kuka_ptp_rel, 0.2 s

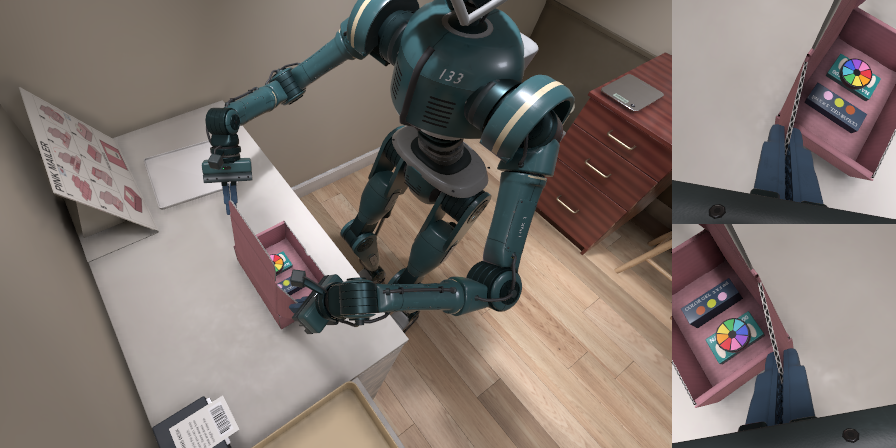R joints 35 32 -30 95 61 -78 -33, 538 -152 173, 31 50 -81, 89 -46 6, 2. L joints 39 31 -30 87 67 -79 -44, 553 154 177, 25 -54 -80, -94 -34 -6, 2. Torso joints 468. Base. Camera 737 460 977, -39 -44 -81, -79 61 5

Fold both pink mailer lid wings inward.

R: PTP_REL {A1 -5.33, A2 0.44, A3 0.32, A4 8.39, A5 -10.07, A6 3.23, A7 13.47}
R: GRIP(0.0)
L: PTP_REL {A1 -6.06, A2 1.47, A3 1.06, A4 9.39, A5 -7.84, A6 4.78, A7 12.96}
L: GRIP(0.4)
